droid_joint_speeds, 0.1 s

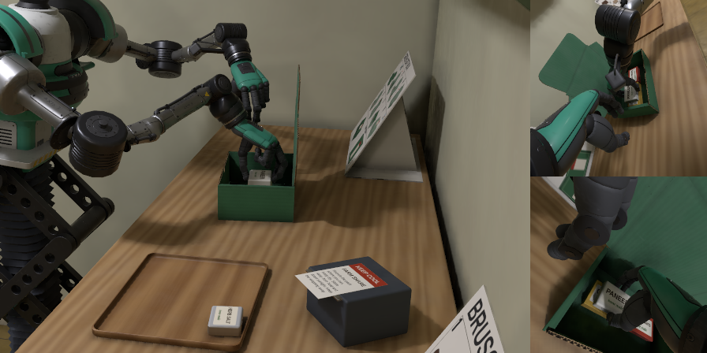R joints 64 18 -68 94 28 -83 59, 540 25 48, 1 -2 -100, 99 11 0, 47, tips 14 15 124, 24 77 126, 6 77 125, -10 43 56, -22 42 51. L joints 55 56 -42 115 79 -71 -13, 483 152 146, 10 2 -100, -52 85 -4, 35, tips 15 -22 124, 24 -72 125, 6 -72 125, -10 -40 67, -21 -39 60. Torso joints 270. Base. Camera 770 -1414 533, -14 94 -32, 99 16 2

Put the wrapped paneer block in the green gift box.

[0.00, 0.01, 0.00, 0.02, 0.00, 0.00, 0.01, 0.65, 0.002, -0.061, 0.005, 0.000, 0.034, 0.005, 0.000, 0.029, 0.003, 0.000, 0.000, 0.000, 0.000, 0.000, 0.000, 0.00, 0.01, 0.00, 0.02, 0.00, 0.00, 0.01, 0.64, 0.000, 0.000, 0.000, 0.000, 0.000, 0.000, 0.000, 0.000, 0.000, 0.000, 0.000, 0.000, 0.000, 0.000, 0.000, -0.001, 0.000, 0.000, 0.00]
